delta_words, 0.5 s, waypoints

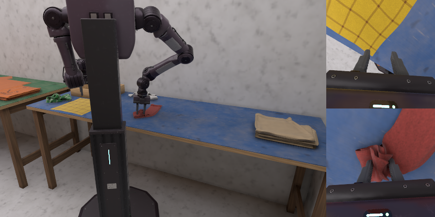R -152 555 1418, -11 99 -1, 99 11 12, 35. L -538 443 1495, 0 100 0, 99 0 12, 46. Base. Camera 576, 0 35 94, 100 0 0

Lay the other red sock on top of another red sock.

R left 1 up 6 near 1 tipaway 1 tipright 6 open 3 L right 0 B500500500
